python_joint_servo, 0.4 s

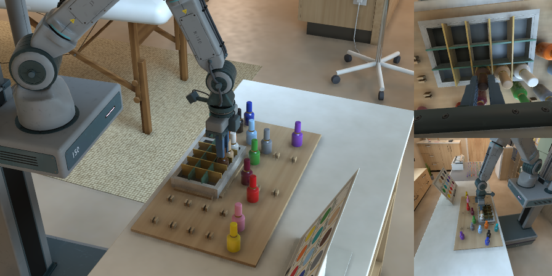R joints -21 42 -5 115 10 23 14, 495 134 90, 0 0 -100, 10 99 0, 17. Torso joints 533. Base. Camera 897 -1148 1043, -27 78 -56, 95 31 -3
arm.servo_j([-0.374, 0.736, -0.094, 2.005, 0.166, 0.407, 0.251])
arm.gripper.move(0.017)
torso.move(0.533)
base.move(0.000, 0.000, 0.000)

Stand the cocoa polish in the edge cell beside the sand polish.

arm.servo_j([-0.373, 0.738, -0.093, 2.005, 0.166, 0.404, 0.251])
arm.gripper.move(0.027)
